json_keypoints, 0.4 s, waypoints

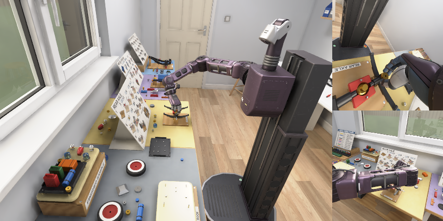R 461 -172 93, 0 1 -100, -54 84 1, 16, tips 13 24 105, 20 53 105, 5 53 105, -8 34 55, -18 32 50. Base. Camera 489 914 734, 3 -86 -50, -100 -5 3
{"arm": {"points": [460.9, -172.7, 212.9, 470.5, -187.0, 92.7, 450.8, -156.3, 93.0], "thumb": [13.0, 24.2, 104.8], "index": [19.5, 53.4, 105.1], "middle": [5.5, 53.3, 104.9], "ring": [-8.2, 34.1, 55.1], "little": [-17.6, 32.4, 49.7]}, "base": [0.0, 0.0, 0.000]}

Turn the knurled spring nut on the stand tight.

{"arm": {"points": [459.8, -171.4, 212.2, 460.9, -182.2, 92.3, 459.3, -162.3, 92.1], "thumb": [14.0, 37.2, 100.8], "index": [18.7, 48.1, 103.6], "middle": [5.5, 49.2, 102.9], "ring": [-8.2, 34.1, 52.1], "little": [-16.8, 33.0, 46.7]}, "base": [0.0, 0.1, 0.000]}
